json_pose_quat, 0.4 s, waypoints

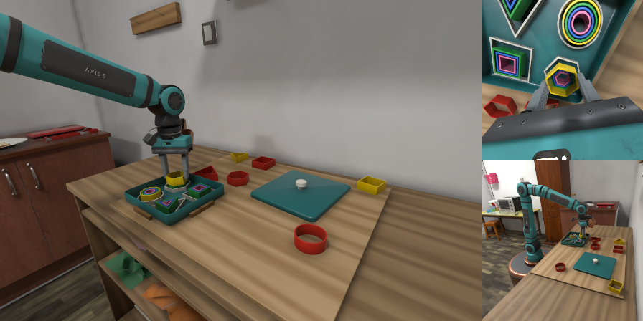R 626 86 60, 0 0 -100, -59 81 0, 54. Base. Camera 304 -543 340, 65 68 -34, 71 -70 -5
{"arm": {"position": [0.626, 0.086, 0.060], "rotation": [0.001, 0.309, -0.951, -0.001], "gripper": 0.054}, "base": [0.000, 0.000, 0.000]}

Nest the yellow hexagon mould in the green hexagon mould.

{"arm": {"position": [0.625, 0.087, 0.042], "gripper": 0.051}}
